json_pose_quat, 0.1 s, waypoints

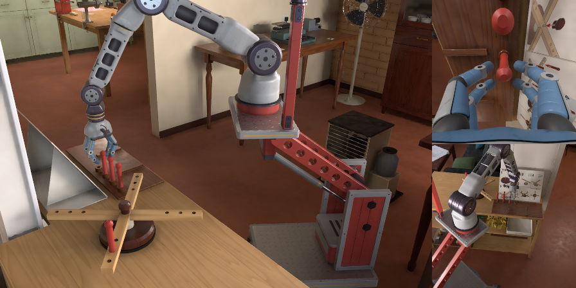R 814 70 830, 0 0 -100, 80 60 0, 34, tips 19 -25 146, 18 25 147, -18 25 147, -18 -25 147. Base. Camera 471 1413 1548, -6 -89 -45, -100 6 1
{"arm": {"position": [0.814, 0.070, 0.830], "rotation": [0.000, -0.448, -0.894, 0.000], "gripper": 0.034, "thumb": [0.019, -0.025, 0.146], "index": [0.018, 0.025, 0.147], "middle": [-0.018, 0.025, 0.147], "ring": [-0.018, -0.025, 0.147]}, "base": [0.000, 0.000, 0.000]}

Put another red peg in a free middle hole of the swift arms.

{"arm": {"rotation": [-0.001, -0.452, -0.892, 0.001], "gripper": 0.024, "thumb": [0.019, -0.020, 0.146], "index": [0.018, 0.020, 0.147], "middle": [-0.018, 0.020, 0.147], "ring": [-0.018, -0.021, 0.147]}}
